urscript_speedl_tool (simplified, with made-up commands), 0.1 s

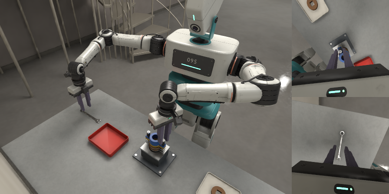R -349 749 828, 0 100 0, 61 0 79, 35. L 78 653 515, 0 100 1, -87 0 -49, 21. Base. Camera 1671, 0 63 78, 100 -1 0

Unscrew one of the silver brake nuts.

right: speedl(in_tool([0.000, 0.000, 0.000, 0.00, 0.00, 0.00]), a=5)
right: rq_move(185)
left: speedl(in_tool([0.000, 0.000, 0.000, 0.01, -0.01, 2.19]), a=5)
left: rq_move(213)
set_base([0.000, 0.000, 0.00])
